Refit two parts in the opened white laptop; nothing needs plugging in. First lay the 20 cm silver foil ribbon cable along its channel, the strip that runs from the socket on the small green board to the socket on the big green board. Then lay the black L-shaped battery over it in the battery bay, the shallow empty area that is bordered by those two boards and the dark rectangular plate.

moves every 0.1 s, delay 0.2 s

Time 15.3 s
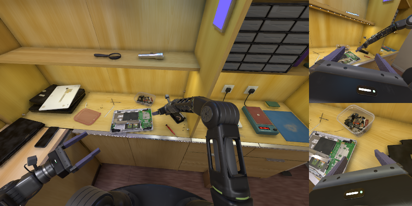C544 R512682414460576551581503559101e558577316 L432630320567507574574501433110e416581204

R551500516499521499500
R547500513499519499500
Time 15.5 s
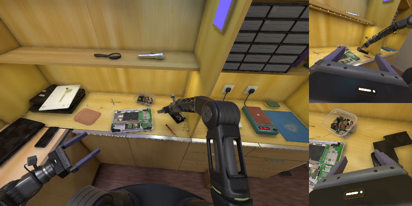C544 R527682419472577557591503541101e558576316 L432630320567507574574501433110e416581204

R534500509500514499500
R522499506500509499500
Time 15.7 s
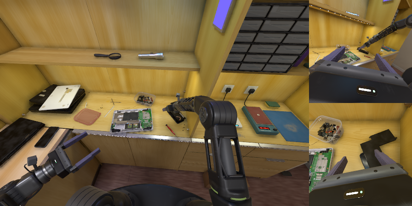C544 R538683422481578560597504526101e556576316 L432630320567507574574501433110e416581204

R511500502
R503500500500501500500
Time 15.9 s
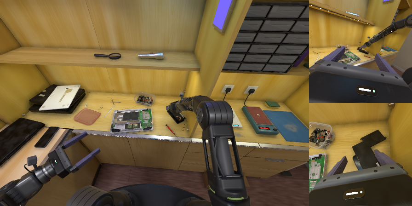C544 R545683424487578561599503517101e554577316 L432630320567507574574501433110e416581204

hold
hold
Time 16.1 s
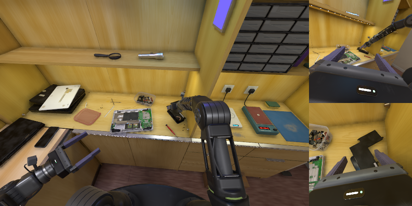C544 R546683425489578561599503515101e552577316 L432630320567507574574501433110e416581204

hold
hold
R500499499
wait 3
